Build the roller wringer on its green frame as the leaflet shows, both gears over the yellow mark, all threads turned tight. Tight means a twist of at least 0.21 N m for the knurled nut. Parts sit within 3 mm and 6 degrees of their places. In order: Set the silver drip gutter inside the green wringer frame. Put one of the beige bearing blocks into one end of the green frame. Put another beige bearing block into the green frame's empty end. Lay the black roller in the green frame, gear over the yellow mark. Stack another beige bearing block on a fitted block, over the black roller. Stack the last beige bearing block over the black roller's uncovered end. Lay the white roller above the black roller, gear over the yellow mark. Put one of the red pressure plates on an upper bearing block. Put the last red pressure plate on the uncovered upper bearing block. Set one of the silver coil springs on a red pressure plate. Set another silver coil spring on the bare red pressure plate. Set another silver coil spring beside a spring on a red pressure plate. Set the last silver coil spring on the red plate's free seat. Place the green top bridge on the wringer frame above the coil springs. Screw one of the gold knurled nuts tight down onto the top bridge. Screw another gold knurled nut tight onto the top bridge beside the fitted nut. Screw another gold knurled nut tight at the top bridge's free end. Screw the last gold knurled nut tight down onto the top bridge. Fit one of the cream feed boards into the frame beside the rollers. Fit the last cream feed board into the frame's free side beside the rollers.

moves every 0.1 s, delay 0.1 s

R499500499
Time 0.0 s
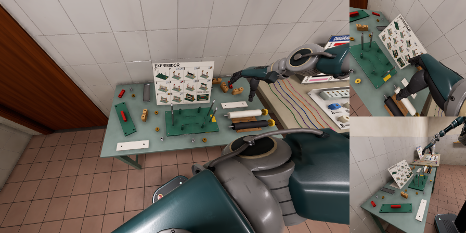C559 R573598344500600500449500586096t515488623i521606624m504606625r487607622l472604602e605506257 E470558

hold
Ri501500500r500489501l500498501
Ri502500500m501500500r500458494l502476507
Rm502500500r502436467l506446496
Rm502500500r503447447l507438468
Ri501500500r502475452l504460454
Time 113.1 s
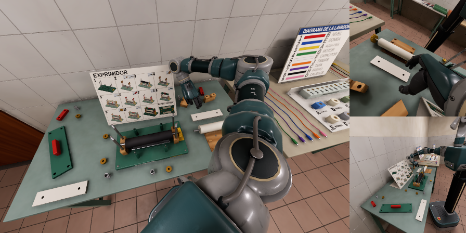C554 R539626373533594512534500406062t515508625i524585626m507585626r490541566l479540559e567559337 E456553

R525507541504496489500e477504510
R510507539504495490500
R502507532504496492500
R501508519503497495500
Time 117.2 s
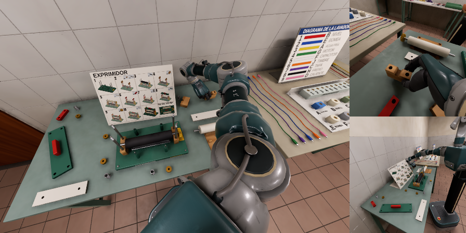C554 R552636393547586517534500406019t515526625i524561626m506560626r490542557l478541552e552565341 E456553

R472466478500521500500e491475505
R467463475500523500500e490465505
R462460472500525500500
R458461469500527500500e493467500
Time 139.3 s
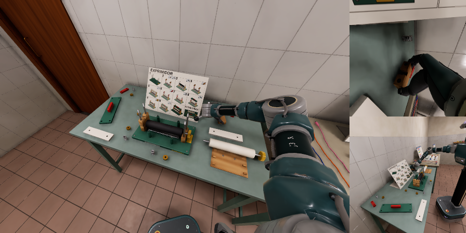C547 R579647390570571493509502600074t515502625i524591625m506591625r490541557l478541552e584563312 E489546

R499492499r500501499
hold
hold
hold
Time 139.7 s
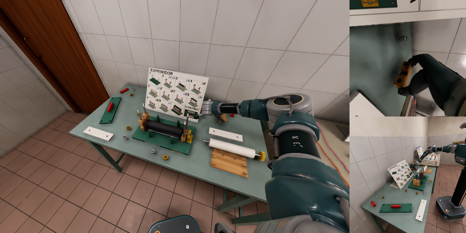C547 R579644390570571492509502600074t515502625i524591625m506591625r490542556l478542551e585562312 E489546

R494489490501501506500
R487479481502502514500
R481469473503503522500
R475464468503504528500
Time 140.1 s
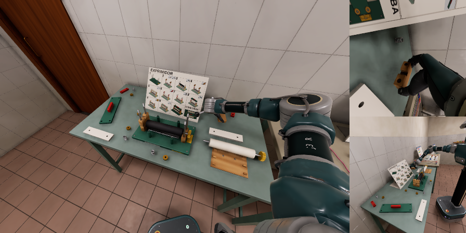C547 R574637383555583493511501599074t515502625i524591625m506591625r490542556l478542551e594558305 E489546

R470461465503504530500e535485465
R466462465504504530500
R462464467505505531500
R461466468505505531500
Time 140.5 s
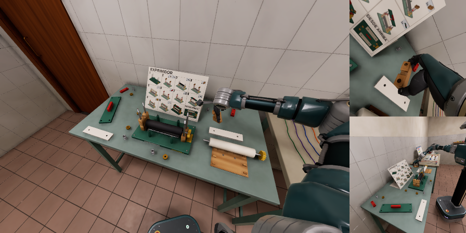C547 R556618367507600498518501598074t515502625i524591625m506591625r490542556l478542551e608553291 E489546

R459468468506504530500
R457470469506504530500
R456470471506505530500e513501477
R455471474507505529500
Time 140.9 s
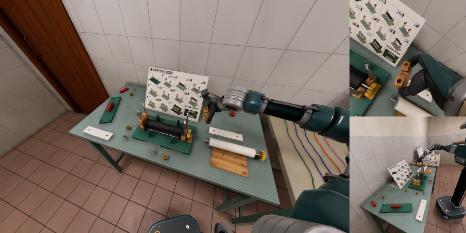C547 R539607356469595507523501597074t515502625i524591625m506591625r490542556l478542551e615554279 E489546

R456472480507504527500
R460476487507503524500
R466480493506503520500
R473486495505502516500
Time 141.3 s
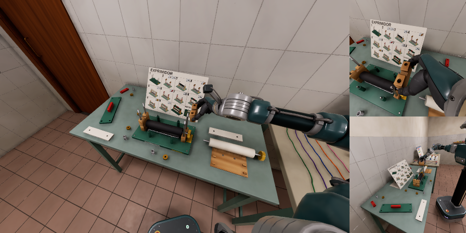C547 R520596351437575519529500596074t515502625i524591625m506591625r490542556l478542551e616556278 E489546

R483496496503501510500
R492504498
R497505498500500502500t502524499r500501499
hold
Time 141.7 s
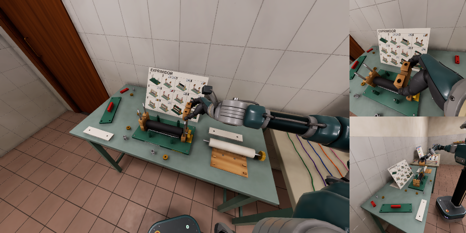C547 R516596350432570520529501596074t515502625i524591625m506591625r490542556l478542551e616557279 E489546

hold
R499499499
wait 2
R499500500
hold
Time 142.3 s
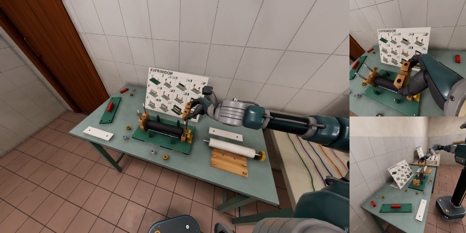C547 R516596350431570520529501596074t515502625i524591625m506591625r490543556l478542551e616557279 E489546

hold
hold
R500504498501500499500
R500509498
R500512498
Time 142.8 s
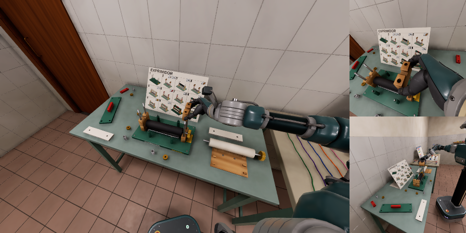C547 R517598350432570521529500596074t515502625i524591625m506591625r490543556l478542551e616557279 E489546

R499513498
R499513498
R499513499
R499515499
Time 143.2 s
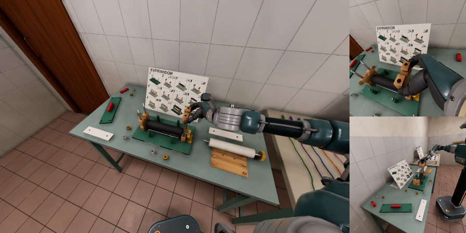C547 R517604350432570521529500596074t515502625i524591625m506591625r490543556l478542551e615559280 E489546

R499519499e499502503
R500526499e498504503
R500533499e498508504
R500537498
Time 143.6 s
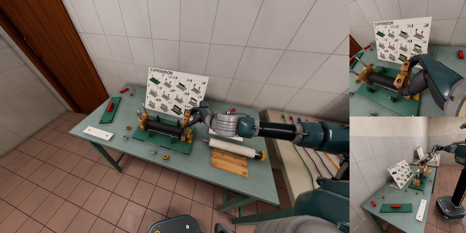C547 R517613350432570521529500596074t515502625i524591625m506591625r490543556l478542551e614561282 E489546

R499535499
R499527499
R499519499
R500513499
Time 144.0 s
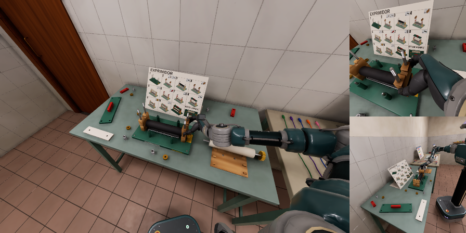C547 R517627350432570521529500596074t515502625i524591625m506591625r490543556l478542551e612566284 E489546

R500508498
R499504499
hold
hold
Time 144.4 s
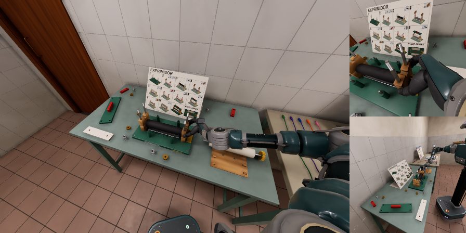C547 R517631350432570521529500596074t515502625i524591625m506591625r490543556l478542551e612567285 E489546

hold
R501498498t501512501i500494501m500494500
R503496498t500499500i500499500m500499500
R510489496i500501500m500501500
R520482492500501498500t499499500i500502500m500502500
